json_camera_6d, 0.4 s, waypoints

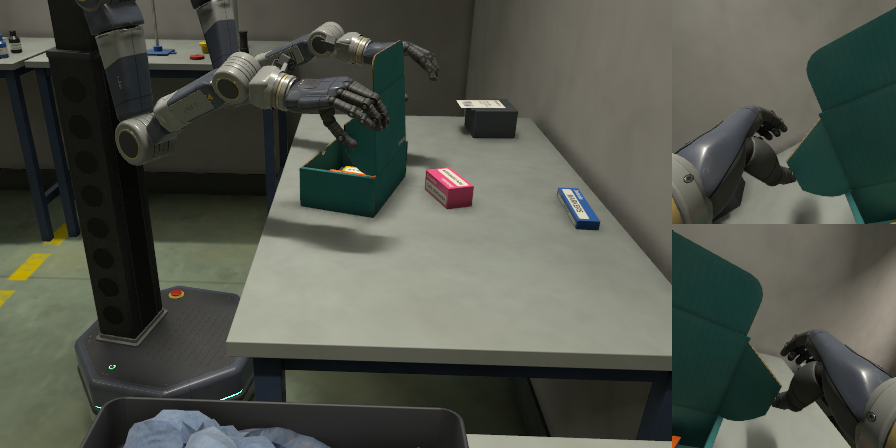R 51 -157 1040, 67 70 24, 65 -41 -64, 60, tips 12 10 124, 21 84 126, 4 85 125, -13 85 121, -28 87 109. L 174 -297 1333, 55 83 -2, -76 52 40, 59, tips 12 -10 125, 21 -85 125, 4 -85 126, -12 -85 122, -27 -83 111. Base. Camera 1299, 1 -90 -44
{"right": {"position": [0.051, -0.157, 1.040], "rotation": [0.352, -0.583, 0.732, 0.654, -0.406, -0.638], "gripper": 0.060, "thumb": [0.012, 0.010, 0.124], "index": [0.021, 0.084, 0.126], "middle": [0.004, 0.085, 0.125], "ring": [-0.013, 0.085, 0.121], "little": [-0.028, 0.087, 0.109]}, "left": {"position": [0.174, -0.297, 1.333], "rotation": [-0.345, 0.203, -0.917, -0.758, 0.515, 0.399], "gripper": 0.059, "thumb": [0.012, -0.010, 0.125], "index": [0.021, -0.085, 0.125], "middle": [0.004, -0.085, 0.126], "ring": [-0.012, -0.085, 0.122], "little": [-0.027, -0.083, 0.111]}, "base": [0.000, 0.000, 0.000]}

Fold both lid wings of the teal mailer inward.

{"right": {"position": [0.039, -0.169, 1.079], "rotation": [0.353, -0.586, 0.730, 0.660, -0.397, -0.638], "gripper": 0.061, "thumb": [0.020, 0.008, 0.125], "index": [0.022, 0.084, 0.126], "middle": [0.004, 0.084, 0.126], "ring": [-0.013, 0.085, 0.121], "little": [-0.028, 0.088, 0.109]}, "left": {"position": [0.138, -0.284, 1.314], "rotation": [-0.343, 0.199, -0.918, -0.760, 0.515, 0.396], "gripper": 0.061, "thumb": [0.020, -0.008, 0.124], "index": [0.021, -0.085, 0.125], "middle": [0.004, -0.085, 0.126], "ring": [-0.012, -0.086, 0.122], "little": [-0.028, -0.087, 0.109]}, "base": [0.000, 0.000, 0.000]}
